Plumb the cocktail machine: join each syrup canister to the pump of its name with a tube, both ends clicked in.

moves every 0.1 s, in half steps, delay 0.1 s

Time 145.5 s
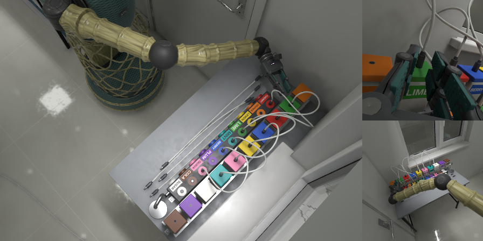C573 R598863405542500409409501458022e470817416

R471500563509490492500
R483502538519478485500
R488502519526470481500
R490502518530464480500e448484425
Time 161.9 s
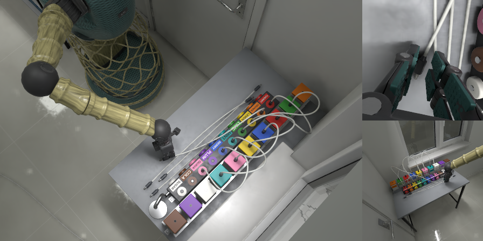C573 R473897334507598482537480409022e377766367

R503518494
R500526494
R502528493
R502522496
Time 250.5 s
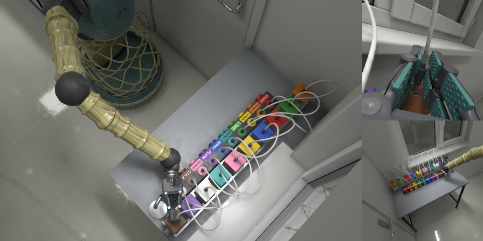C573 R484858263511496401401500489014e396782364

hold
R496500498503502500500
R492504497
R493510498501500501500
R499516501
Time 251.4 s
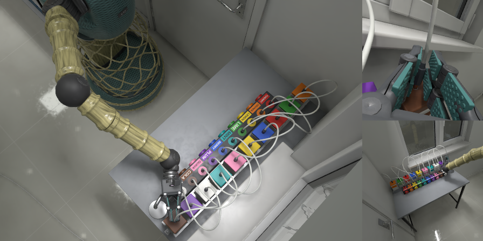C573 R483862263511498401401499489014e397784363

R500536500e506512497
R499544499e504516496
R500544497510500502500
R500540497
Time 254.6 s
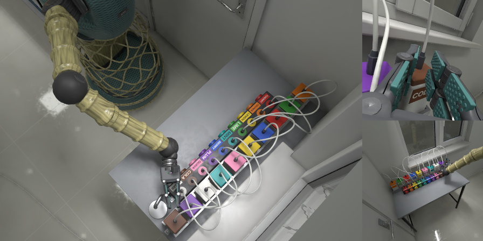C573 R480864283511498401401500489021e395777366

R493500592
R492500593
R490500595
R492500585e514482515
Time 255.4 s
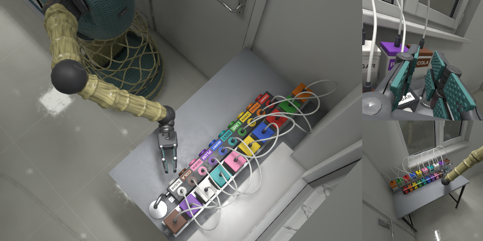C573 R477864312511498401401499489021e396771370

hold
hold
hold
hold
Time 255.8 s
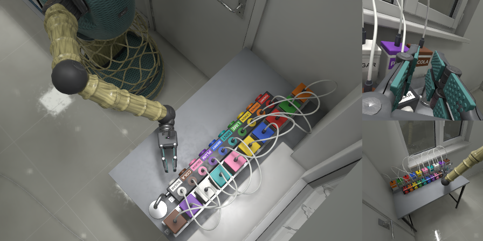C573 R477864313511498401401499489021e397771370

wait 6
R499498501
hold
hold
hold
hold
hold
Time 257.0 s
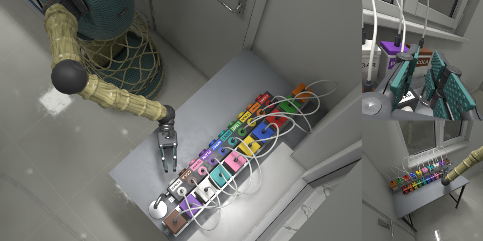C573 R477864313511498401401499489021e396771370

done
